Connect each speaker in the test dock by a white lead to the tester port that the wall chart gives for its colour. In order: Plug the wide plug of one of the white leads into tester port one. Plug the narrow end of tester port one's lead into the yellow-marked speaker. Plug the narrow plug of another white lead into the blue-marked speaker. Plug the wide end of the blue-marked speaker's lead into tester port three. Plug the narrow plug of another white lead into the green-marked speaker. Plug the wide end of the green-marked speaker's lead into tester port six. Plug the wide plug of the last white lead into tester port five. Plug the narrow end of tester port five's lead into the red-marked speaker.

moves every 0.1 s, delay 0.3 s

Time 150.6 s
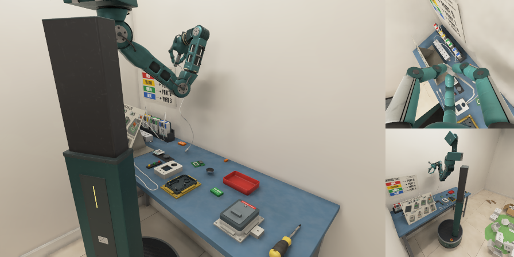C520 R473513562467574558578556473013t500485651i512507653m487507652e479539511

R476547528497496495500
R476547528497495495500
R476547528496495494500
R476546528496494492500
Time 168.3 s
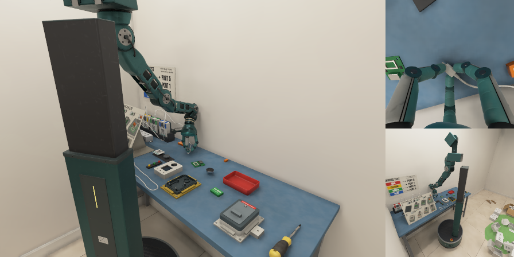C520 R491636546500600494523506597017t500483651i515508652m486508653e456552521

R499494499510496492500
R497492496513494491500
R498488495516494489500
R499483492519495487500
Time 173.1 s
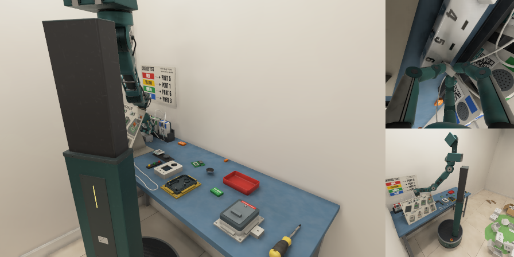C520 R421627603526593526567463565017t500483651i515508652m486508653e420550536

R495498495498500502500
R495499496498500501500
hold
hold
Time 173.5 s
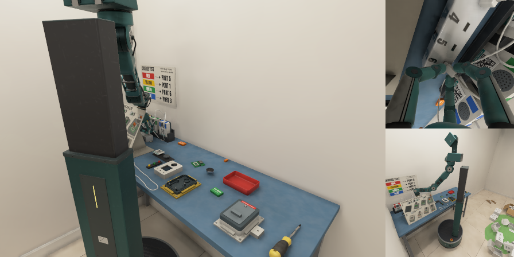C520 R420626602525594525567465565017t500483651i515508652m486508653e420551535

R500500500
hold
hold
hold
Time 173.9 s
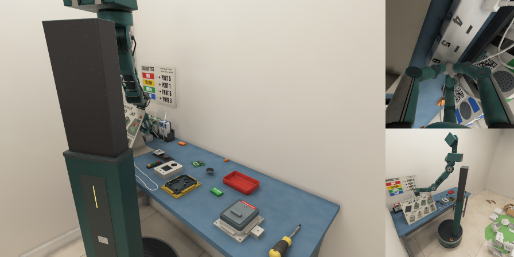C520 R419626601524594523567467566016t500483651i515508652m486508653e420551535

hold
Rt500503499i492495496m508495496
Rt500513494i480488488m520488487
R499500500499500501500t500523486i468481475m532481474
R498500499498500502500t500524484i463479467m537478467
R498500498t500514490m537479467
R498500498t500507495i463479466m537479466
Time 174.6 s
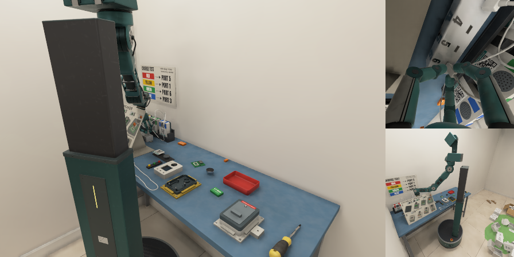C520 R419626601524594523567467566013t500488649i514508652m487508652e420551535

R497500497t500506496m537479466
Ri463479466
R497500497
hold
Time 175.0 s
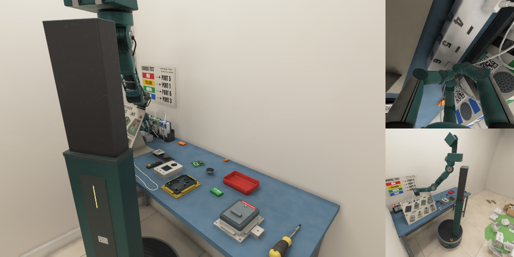C520 R418626601523595522568469566004t500501642i513508651m488507651e420550536

hold
Ri462479466m538479466
R498502498i462480466m538480466
R498504498i462480466m538480466
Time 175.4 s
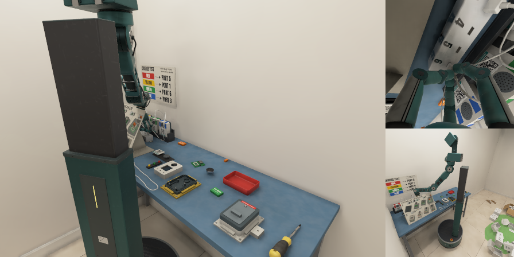C520 R418626600523595522568468566003t500501642i513508651m488507651e420551535

R498506498t500506496i462480466m538480466
R498507498i462480466m538480466
R498509497i462480466m538480466
R497511497i462480466m538480466
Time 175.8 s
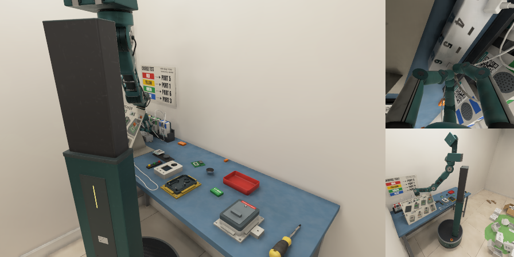C520 R418626601523595522568468566003t500501642i513508651m488507651e420551535

R498511497t500505497i462480466m538480465
R498508498i462480466m538480465
Ri462481466m538481466
Rt500504498i462481466m538481467
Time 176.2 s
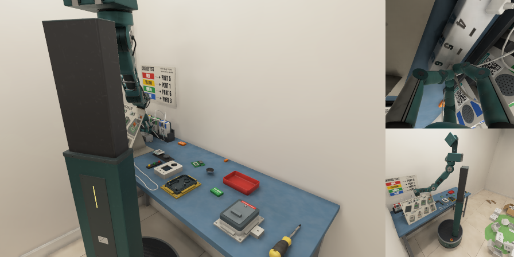C520 R418628601523595523568468566004t500501642i513507651m487507651e420550536

R499503498i462481466m538481466
R499499498i462481466m538481466
R499498499i462481467m538481466
Ri462481467m538481466
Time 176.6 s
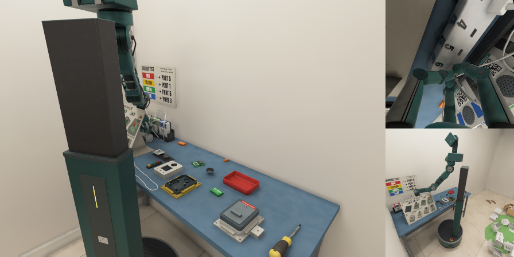C520 R417628600523595523568468566004t500501642i513507651m487507651e420550536

R499498499i462482466m539481465
Ri461481466m539481466
Ri461482466m539481465
Ri461482466m539481464
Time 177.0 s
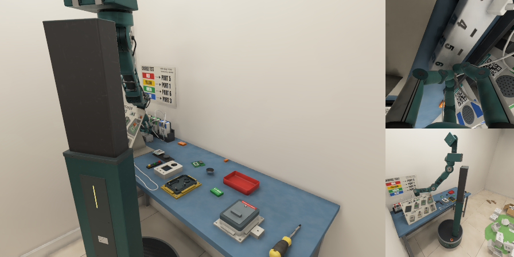C520 R417628600523595522568469566003t500501642i513507651m488507651e420551535

Rt500503498i469485476m532485475
Rt500501500i488495494m512494494
Rt500499500i500500501m500500501
Rt500499500i501500500m499500500
Rt500498500i501500499m499501499
Rt500497500i501500499m499501499
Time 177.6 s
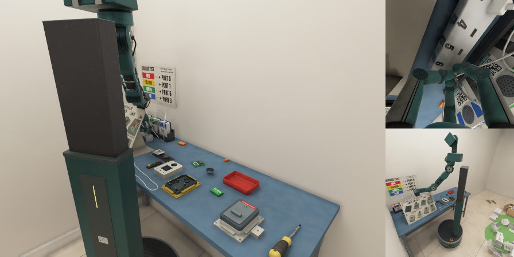C520 R417628600522595522568469566004t500500643i514508652m487507652e420550536

Ri501501499m499501499
hold
hold
hold
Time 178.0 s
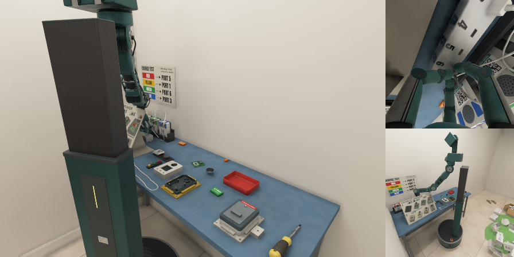C520 R417627600522595521568469566009t500498643i516509652m485509652e420550536

R501489501500501501500t500495503m499500500
R502476502500502502500t500490506
R502466505501506503500t500488507i501501501m499501501
R502460508504511504500t500490506
R503454509508517505500t500493504m499501501
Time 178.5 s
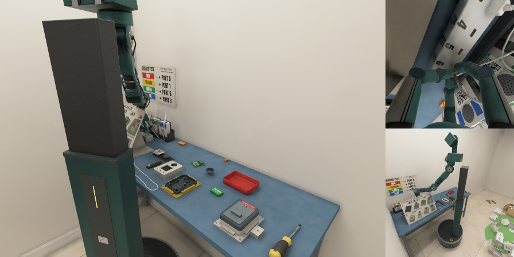C520 R417625600522595521569469566012t500495644i517510651m484509652e420551535

R505451507510521507500t500493502i503502500m497502500
R508449501511523508500
R511448495512524509500t500496500
R515450488512524510500
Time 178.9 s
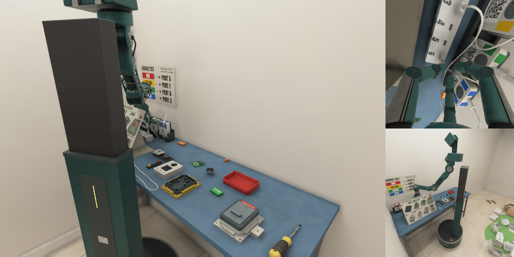C520 R418609603520595524580470553022t500482651i518510652m482510653e422553533

R520452482512524511500
R526456477512523512500
R530460473512522511500t500502500i498499500m502499500
R535466470511521510500t500503499i496498498m505497498
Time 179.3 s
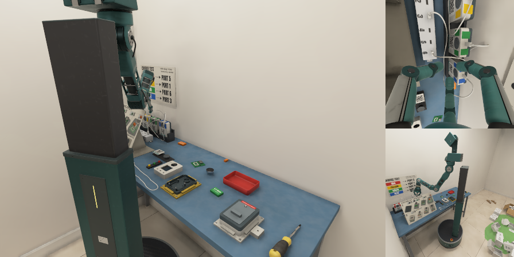C520 R422587602517592534595476518030t500477652i520512652m480512652e426557526

R539471469510520509500t500512495i484491492m516491492
R542477468510520508500t500501500i498499500m502499500
R544482468509519506500t500508497i490494496m510494495
R546486467508518505500t500495503i507504504m493504504
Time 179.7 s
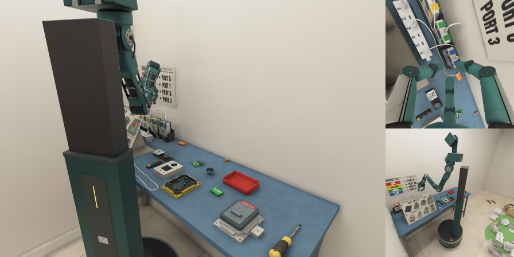C520 R435569591515588545598492484027t500478652i519511652m481511652e431562516

R546490468507517504500
R547494467506516503500
R547496466506516502500
R545498464505516501500
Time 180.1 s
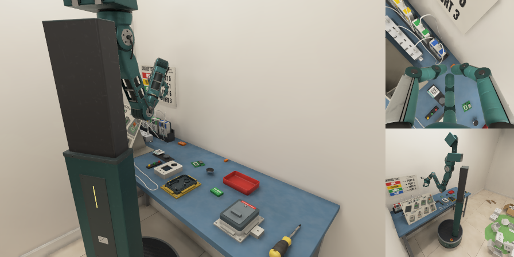C520 R453560577519583552590506457009t500485650i510506649m490506648e436565505

R543500463504515501500
R542502461503514501500
R540504459503514501500
R537506457503514501500
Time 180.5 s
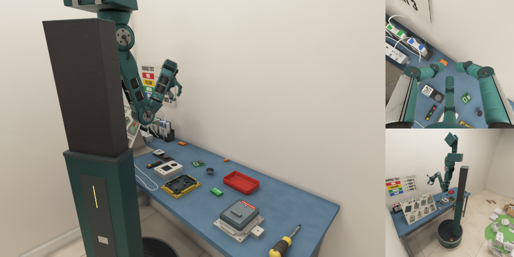C520 R473558563528579554578514439023t500480652i517510652m483510652e438567495

R535507455502514501500
R531508453502514501500
R527508451502513501500
R524510449502513501500
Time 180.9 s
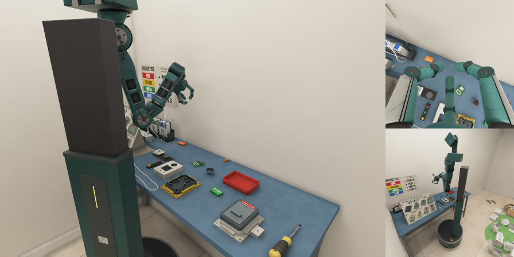C520 R490559545537577552564519425024t500480652i518510652m483510652e438568488

R521511448502513502500
R516513447502513502500
R512514446502513502500
R507515446502513502500
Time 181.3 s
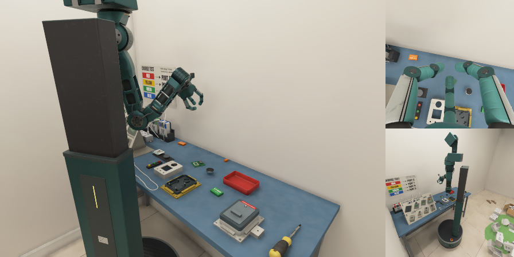C520 R503563524545576547548524415024t500480652i518510652m483510652e436568482

R503516447502513502500
R499516450501513501500
R496515457501511501500
R497510474501507501500
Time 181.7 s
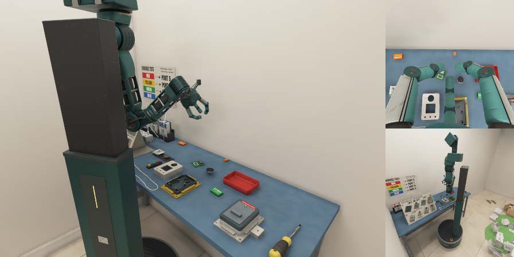C520 R508568501551575541531529409024t500480652i518510652m483510652e433568478

hold
hold
hold
R500500500
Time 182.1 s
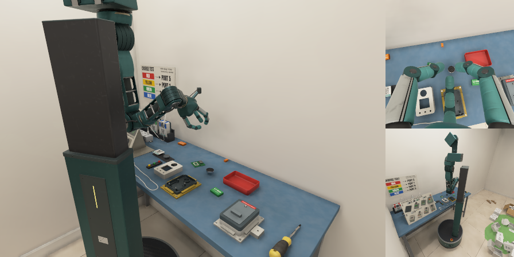C520 R507574483556575536516532407024t500480652i518510652m483510652e430569478

hold
B499500502
B497500508
B494500518
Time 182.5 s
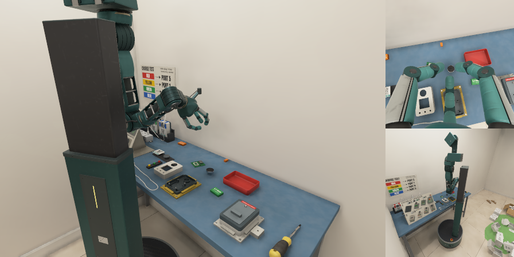C520 R507574483556575535516532407024t500480652i518510652m483510652e430569478

B491500529
R499500500 B488500538
B484499546
B482499554
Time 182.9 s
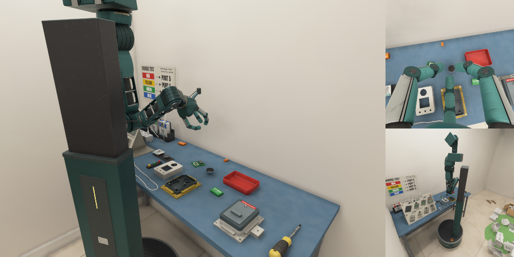C520 R507574484555575536518532407024t500480652i518510652m483510652e429569477

B480499561
B477499567
B475498572
R500500500 B474498577
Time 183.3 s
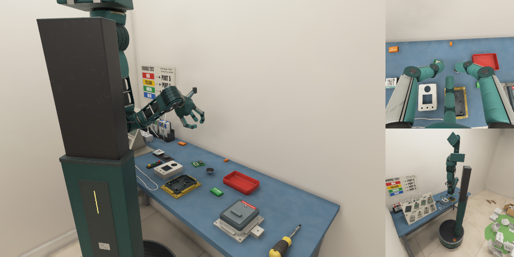C520 R501574490550575543530532410024t500480652i518510652m483510652e425569472

B473498580
B473498581
B472498583
B472498582
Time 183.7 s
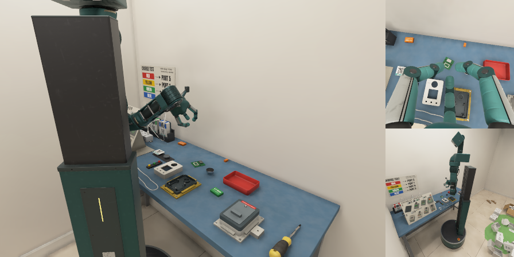C520 R492574497540575553549532419024t500480652i518510652m483510652e421569464

B473498580
B474498578
B475498574
B476498569
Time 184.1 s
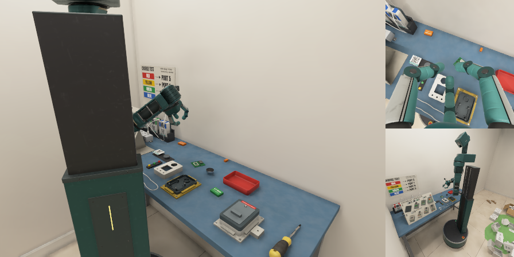C520 R479574502526575561567532433024t500480652i518510652m483510652e419569453

B478498564
B481499556
B483499549
R500500501 B486499541
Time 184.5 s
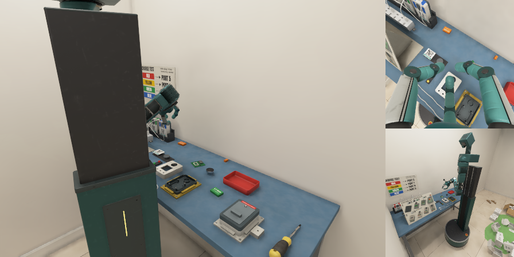C520 R467574504511575565580532449024t500480652i518510652m483510652e419569443

B489499533
B492499523
R500500500 B495499514
R501500500 B499499506
